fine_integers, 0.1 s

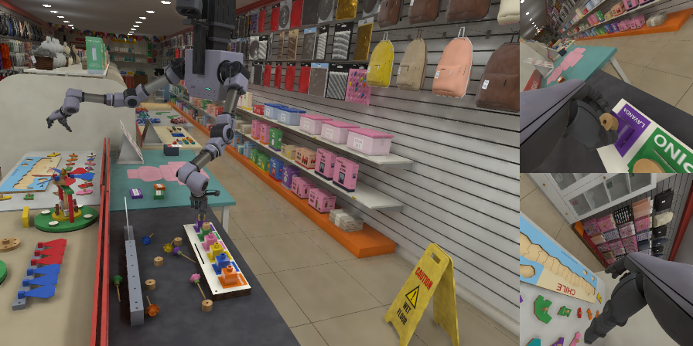R 542 -698 329, -35 -46 -82, 62 -77 16, 96, tips 15 -12 123, 26 105 124, 5 106 125, -16 106 122, -40 102 103. L 389 380 89, 0 1 -100, 72 70 1, 29, tips 15 -24 124, 22 -68 125, 5 -70 125, -12 -43 56, -28 -40 51. Base. Camera 1375 1457 745, -76 -59 -28, -63 77 8
54183,-69813,32864,25749,8379,-7081,9600,1503,-1205,12307,2592,10543,12444,500,10634,12532,-1610,10619,12174,-3972,10203,10318,38902,37958,8949,-12197,-28936,-180,2939,1476,-2437,12424,2235,-6789,12489,500,-6962,12515,-1176,-4261,5555,-2772,-4001,5052,0,0,0

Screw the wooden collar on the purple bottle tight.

54154,-69825,32863,25743,8378,-7088,9600,1499,-1201,12307,2592,10539,12445,500,10631,12533,-1610,10615,12175,-3972,10200,10320,38937,37942,9056,-4979,-31062,-138,3199,1576,-2237,12424,2235,-7089,12489,500,-7262,12515,-1165,-4264,5547,-2742,-3973,5098,1,-1,-2
